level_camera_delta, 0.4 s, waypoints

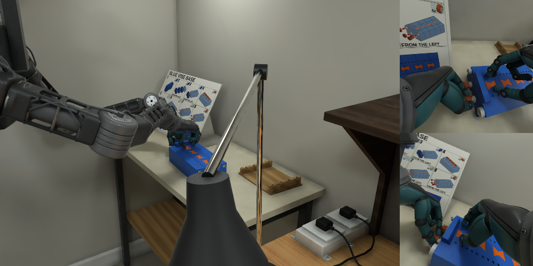R -45 517 1296, 6 95 32, 85 -21 49, 20, tips 15 30 124, 24 64 125, 6 64 125, -10 40 66. L -91 562 1346, 5 71 -70, -81 -38 -44, 5, tips 15 -30 124, 17 -57 123, 7 -43 73, -10 -40 64. Base. Camera 595, 0 34 94, 100 0 0

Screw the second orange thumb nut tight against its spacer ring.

R496516495499500500517t496483502m500501500r500500499 L495508495506500489495t500494498i499498500m500500497r500499497 B500500500
